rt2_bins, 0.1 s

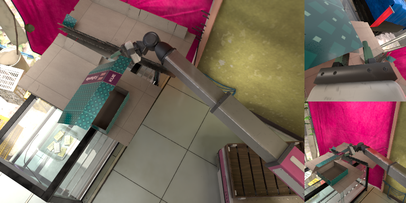R 680 909 190, -31 89 -34, 65 46 60, 38. Camera 40 814 1241, 38 -5 -92, -4 -100 4

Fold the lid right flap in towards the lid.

0 128 128 128 128 128 128 254
